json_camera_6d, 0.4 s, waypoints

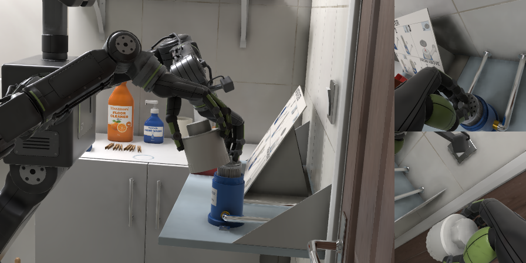R 7 12 1178, 27 96 5, 95 -27 15, 70, tips 17 6 124, 21 91 125, 5 91 125, -13 85 122, -27 86 109. L 76 57 1421, 4 99 10, -74 10 -67, 7, tips 15 -35 124, 22 -57 125, 3 -57 125, -13 -52 122, -28 -53 110. Base. Camera 498, 5 -98 -20
{"right": {"position": [0.007, 0.012, 1.178], "rotation": [-0.161, -0.002, 0.987, 0.950, -0.271, 0.155], "gripper": 0.070, "thumb": [0.017, 0.006, 0.124], "index": [0.021, 0.091, 0.125], "middle": [0.005, 0.091, 0.125], "ring": [-0.013, 0.085, 0.122], "little": [-0.027, 0.086, 0.109]}, "left": {"position": [0.076, 0.057, 1.421], "rotation": [0.675, 0.042, -0.737, -0.737, 0.097, -0.669], "gripper": 0.007, "thumb": [0.015, -0.035, 0.124], "index": [0.022, -0.057, 0.125], "middle": [0.003, -0.057, 0.125], "ring": [-0.013, -0.052, 0.122], "little": [-0.028, -0.053, 0.110]}, "base": [0.000, 0.000, 0.000]}

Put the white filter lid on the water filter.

{"right": {"position": [0.009, 0.011, 1.184], "rotation": [-0.167, -0.008, 0.986, 0.949, -0.272, 0.158], "gripper": 0.055, "thumb": [0.020, 0.048, 0.115], "index": [0.019, 0.064, 0.123], "middle": [0.006, 0.076, 0.123], "ring": [-0.013, 0.085, 0.122], "little": [-0.027, 0.086, 0.109]}, "left": {"position": [0.077, 0.025, 1.425], "rotation": [0.679, 0.030, -0.733, -0.732, 0.096, -0.674], "gripper": 0.057, "thumb": [0.015, -0.006, 0.125], "index": [0.022, -0.087, 0.125], "middle": [0.004, -0.083, 0.126], "ring": [-0.013, -0.085, 0.122], "little": [-0.027, -0.083, 0.111]}, "base": [-0.001, 0.000, 0.000]}
